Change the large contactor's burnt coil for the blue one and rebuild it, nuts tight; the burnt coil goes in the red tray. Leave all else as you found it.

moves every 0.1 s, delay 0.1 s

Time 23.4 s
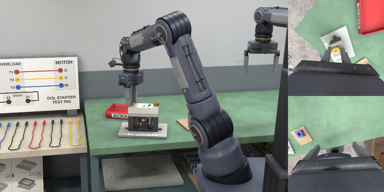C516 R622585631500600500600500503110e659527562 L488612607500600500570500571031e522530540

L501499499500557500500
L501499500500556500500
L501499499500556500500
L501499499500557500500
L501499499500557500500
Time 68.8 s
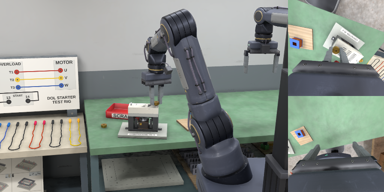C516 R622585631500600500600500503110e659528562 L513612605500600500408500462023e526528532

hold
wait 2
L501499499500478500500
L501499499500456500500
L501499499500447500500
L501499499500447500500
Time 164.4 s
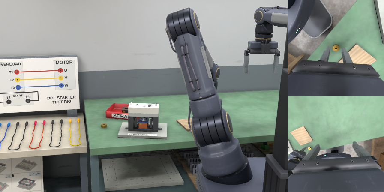C516 R622585631500600500600500503110e659527562 L562638599500600500425500566038e531528549

L500507499
L500502499
hold
L501499499501500500480
hold
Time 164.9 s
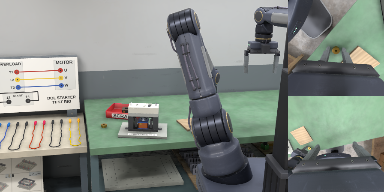C516 R622585631500600500600500503110e659527562 L562641599500600500425500566038e532528551

hold
L500500499
hold
hold
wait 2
L500493499
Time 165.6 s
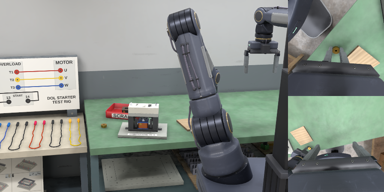C516 R622585631500600500600500502110e659527562 L562641599500600500425500566023e532528550

L498485500500499500500
L489473501500492500500
L477464502500485500500
L466461503500483500500
L459461505500484500500
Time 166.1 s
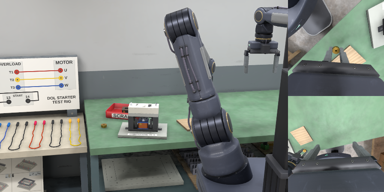C516 R622585631500600500600500503110e659527562 L556629599500600500417500555023e529527541

L456464505500486500500
L454466505500487500500
L453468506500487501500
L453471506499487501500
L452474505499486501500
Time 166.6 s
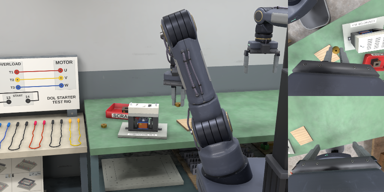C516 R622585631500600500600500502110e659527562 L529609603500600500405500530023e526528528

L454479505500484500500
L463489504501483500500
L476499502500485501500
L489506501500491501500
L497508500
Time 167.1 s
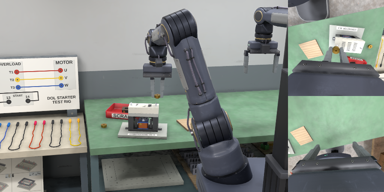C516 R622585631500600500600500503110e659527562 L513604605500600500400500506023e526528529

L501506499
hold
hold
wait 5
L501502499
L501506499
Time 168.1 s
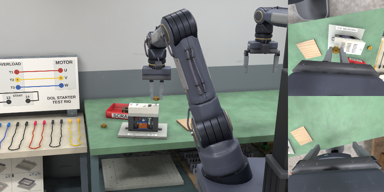C516 R622585631500600500600500503110e659527562 L513607605500600500400500505023e526528530

L501508499
L500508500
L500507500
L500508500
L500509499
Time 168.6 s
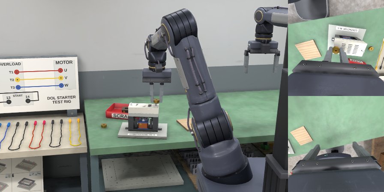C516 R622585630500600500600500503110e659527562 L513609605500600500400500505023e526528531

hold
hold
L500504499
L500499499
L500494499
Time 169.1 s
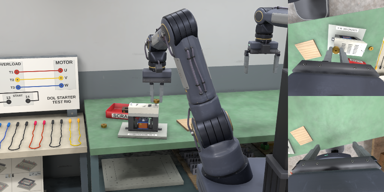C516 R622585631500600500600500502110e659527562 L513609605500600500400500505023e526528531

L501490499
L501491499
hold
hold
hold
L501502499
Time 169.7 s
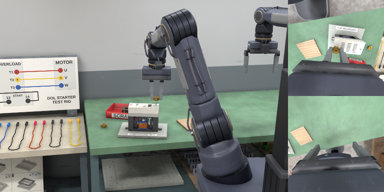C516 R622585631500600500600500503110e659527562 L513607605500600500400500505023e526528530

L501506499
L501508499
L500508499
L500507499
L501506499
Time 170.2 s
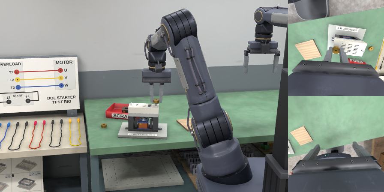C516 R622585631500600500600500503110e659527562 L513610605500600500400500505023e526528531

L501503499
hold
hold
L501501499500523500500
L501501499500546500500
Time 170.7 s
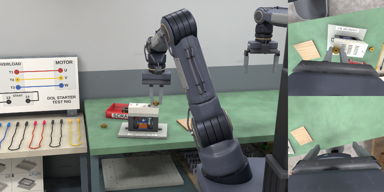C516 R622585631500600500600500503110e659527562 L513611605500600500400500507023e526528532

L501501499500557500500
L501501499500557500500
L501501499500557500500
L501501499500557500500
L501501499500558500500
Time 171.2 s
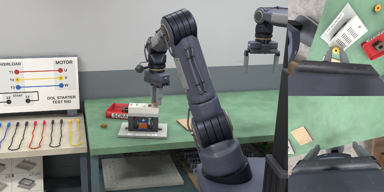C516 R622585631500600500600500503110e659527562 L513611605500600500461500592023e526528532

L501501499500559500500
L501501499500557500500
L501501499500558500500
L501501499500557500500
L501501500500558500500
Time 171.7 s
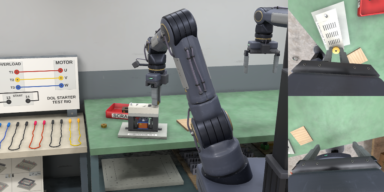C516 R622585631500600500600500503110e659527562 L513612605500600500559500581023e526528532

L501501500500558500500
L501501500500558500500
L501501500500558500500
L501501500501558500500
L501501500501557500500
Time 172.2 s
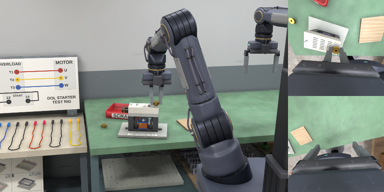C516 R622585631500600500600500503110e659527562 L513612605500600500600500501023e526528532

L501501500500558500500
L502501500500558500500
L502501500501557500500
L502501500501558500500
L502501500500557500500
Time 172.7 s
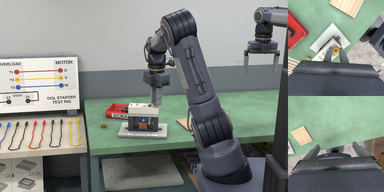C516 R622585631500600500600500503110e659527562 L512612605500600500544500410023e526528532

L502501500500558500500
L502501500501558500500
L502501499501558500500
L502501499500557500500
L502501499500557500500
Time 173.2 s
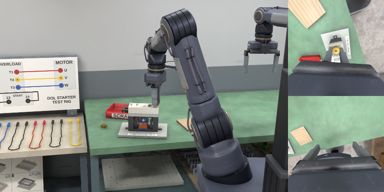C516 R622585631500600500600500502110e659527562 L512612605500600500453500412023e526528532

L502501499500554500510
L502501499500539500508
hold
L502501499500485500500
L502501499500459500500
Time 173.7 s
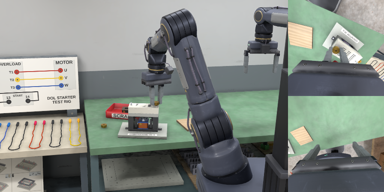C516 R622585631500600500600500503110e659527562 L513612605500600500414500449023e526528532

L502501499500445500500
L502501499500444500500
L502501499500443500500
L501500499501443500500
L500499499501443500500
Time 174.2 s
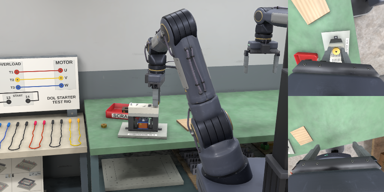C516 R622585631500600500600500502110e659527562 L513612605500600500487500401031e526528532

L500499499500443500500
L500499499500443500500
L501499499500444500500
L501499499500444500500
L501499499500442500500
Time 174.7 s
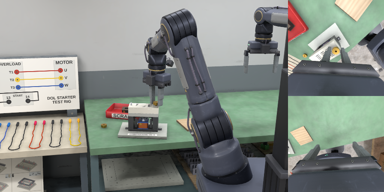C516 R622585631500600500600500502110e659527562 L513612605500600500584500445031e526528532

L501499499500443500500
L501499499500444500500
L500499499501442500500
L500499499501443500500
L501499499500444500500
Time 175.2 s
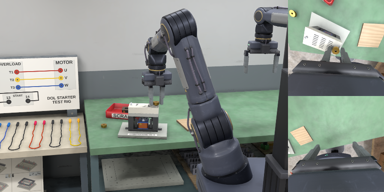C516 R622585631500600500600500503110e659527562 L513612605500600500590500544031e526528532

L501499499500444499500
L501500500500443500500
L500500499500442500500
L501499499500443500500
L501499499501444500500
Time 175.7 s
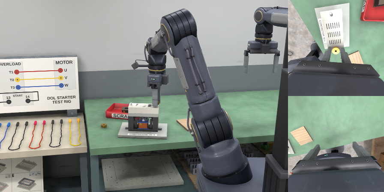C516 R622585631500600500600500503110e659527562 L513612605500600500509500600031e526528532

L501499499500443500500
L500499499500443500500
L500499499500443500500
L501499499500442500500
L501500499500444500500
